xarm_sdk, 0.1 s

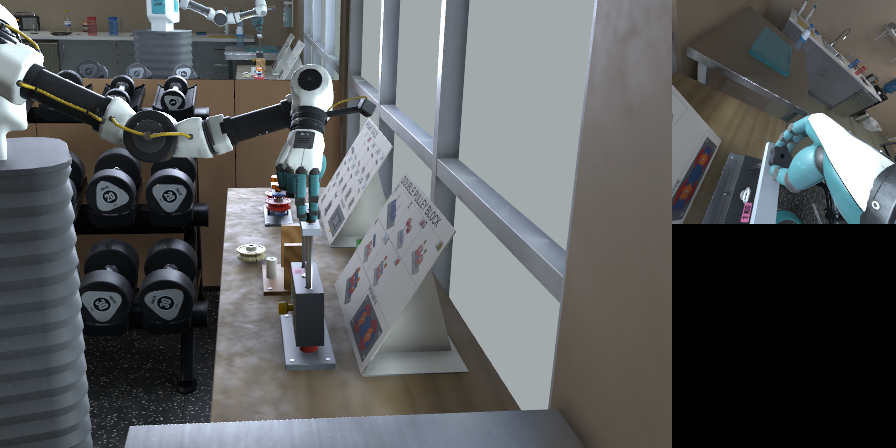R 510 -541 276, 0 -1 -100, -49 -87 1, 25, tips 17 26 124, 24 65 126, 6 66 125, -10 43 56, -22 41 51. Base. Camera 60 -1771 661, 36 88 -30, 93 -37 2
arm.set_servo_cartesian([509.7, -541.3, 276.2, 179.7, -0.4, -29.4])
arm.set_gripper_position(219)
arm.move_thumb(16.5, 26.0, 124.0)
arm.move_index(23.9, 65.1, 125.6)
arm.move_middle(6.1, 66.3, 125.0)
arm.move_ring(-9.9, 43.1, 56.1)
arm.move_little(-21.8, 41.4, 51.0)
base.move(0.0, 0.0, 0.0)

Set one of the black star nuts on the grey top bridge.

arm.set_servo_cartesian([510.0, -539.7, 274.7, 179.7, -0.3, -29.9])
arm.set_gripper_position(235)
arm.move_thumb(16.5, 23.9, 124.0)
arm.move_index(23.9, 67.1, 125.6)
arm.move_middle(6.1, 68.4, 125.0)
arm.move_ring(-10.0, 43.3, 56.0)
arm.move_little(-21.4, 41.4, 51.0)
base.move(0.0, 0.2, 0.0)
